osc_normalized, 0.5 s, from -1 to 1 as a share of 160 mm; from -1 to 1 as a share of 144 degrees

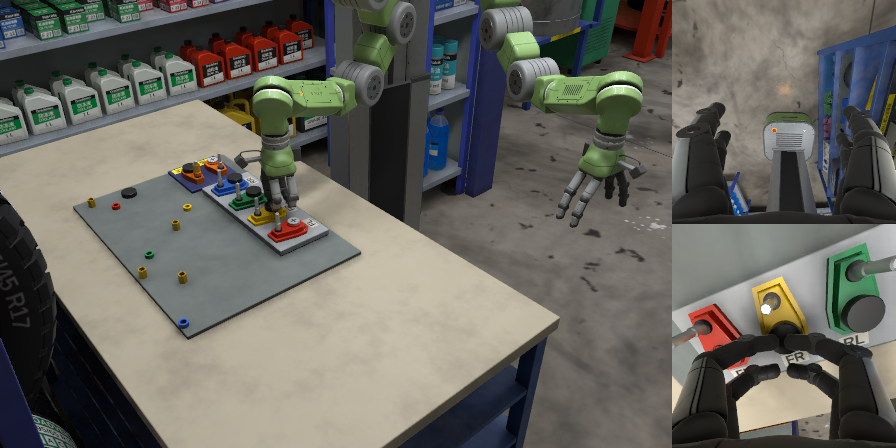R 196 -481 50, 0 -1 -100, -98 18 0, 5, tips 18 -12 129, 18 9 129, -18 10 130, -18 -12 130. L 600 58 76, 0 0 -100, 0 -100 0, 126, tips 18 74 147, 18 -74 147, -18 -74 147, -18 74 147. Base. Camera 1335 -1005 826, -72 42 -55, 51 86 -1

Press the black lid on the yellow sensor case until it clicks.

[0.000, 0.008, -0.090, -0.002, 0.000, 0.000, 1.00, 0.000, 0.091, -0.062, 0.000, -0.144, -0.101, 0.000, -0.151, -0.116, 0.000, 0.148, -0.110, 0.000, 0.006, 0.000, 0.000, 0.000, 0.000, -1.00, 0.000, 0.000, 0.000, 0.000, 0.000, 0.000, 0.000, 0.000, 0.000, 0.000, 0.000, 0.000, 0.000, 0.000, 0.000]
